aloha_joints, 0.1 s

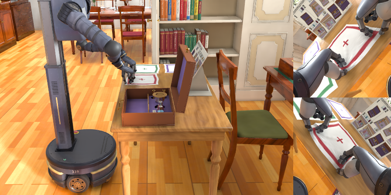R joints 56 25 -113 108 6 -66 94, 382 -11 15, 0 1 -100, 94 35 0, 17, tips 15 26 125, 24 58 125, 6 59 125, -10 41 66, -22 39 60. L joints -14 21 -19 115 10 -57 7, 390 158 15, 1 0 -100, -94 33 -1, 11, tips 15 -31 124, 24 -57 126, 6 -57 126, -10 -40 66, -21 -39 59. Torso joints 770. Base. Camera 501 -2034 742, 0 92 -39, 100 -1 -2
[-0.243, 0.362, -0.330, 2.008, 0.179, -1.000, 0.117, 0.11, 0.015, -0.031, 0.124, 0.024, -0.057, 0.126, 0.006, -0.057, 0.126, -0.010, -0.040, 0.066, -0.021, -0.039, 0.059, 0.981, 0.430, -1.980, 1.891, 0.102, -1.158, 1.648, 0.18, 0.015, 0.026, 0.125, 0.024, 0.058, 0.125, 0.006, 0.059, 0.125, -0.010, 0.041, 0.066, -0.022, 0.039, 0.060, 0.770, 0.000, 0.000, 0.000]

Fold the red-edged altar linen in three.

[-0.241, 0.363, -0.331, 1.995, 0.180, -1.000, 0.115, 0.01, 0.015, -0.036, 0.124, 0.024, -0.050, 0.126, 0.006, -0.051, 0.126, -0.010, -0.040, 0.066, -0.021, -0.039, 0.060, 0.977, 0.427, -1.981, 1.880, 0.093, -1.155, 1.652, 0.06, 0.015, 0.034, 0.124, 0.024, 0.053, 0.125, 0.006, 0.054, 0.125, -0.010, 0.041, 0.065, -0.021, 0.039, 0.059, 0.770, 0.000, 0.000, 0.000]
